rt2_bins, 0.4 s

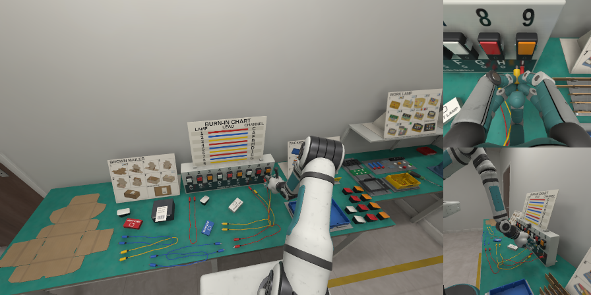R 653 -242 147, 77 1 -63, -51 -59 -63, 15, tips 0 -16 147, 16 -5 147, 6 5 143, 13 -17 93, -8 -4 143. Base. Camera 28 172 1010, 76 -12 -64, -16 -99 0

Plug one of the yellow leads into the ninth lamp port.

0 130 125 127 128 130 128 235 128 128 128 128 128 128 128 128 128 128 128 128 128 128 128 128 128 128
